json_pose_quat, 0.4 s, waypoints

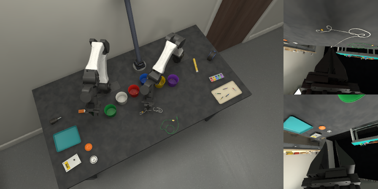R 269 -423 965, 61 -30 -73, 40 92 -5, 25. L 345 -105 858, 61 -40 -69, 54 84 -1, 2. Camera 704 -323 2033, -37 18 -91, 44 90 0
{"right": {"position": [0.269, -0.423, 0.965], "rotation": [0.352, 0.180, 0.913, -0.097], "gripper": 0.025}, "left": {"position": [0.345, -0.105, 0.858], "rotation": [0.380, 0.255, 0.882, -0.115], "gripper": 0.002}}

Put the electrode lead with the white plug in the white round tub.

{"left": {"position": [0.340, -0.115, 1.013], "rotation": [0.397, 0.386, 0.810, -0.194], "gripper": 0.000}}
